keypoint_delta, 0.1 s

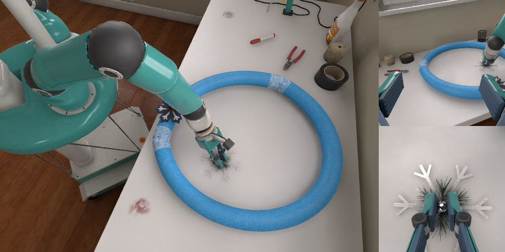R 106 697 239, 43 82 -39, -68 0 -74, 14. L -159 389 730, 83 7 -56, -56 17 -81, 96. Camera 722, -1 88 47, 100 1 0

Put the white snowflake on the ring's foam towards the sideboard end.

R500490496491501490509501510 L500500500
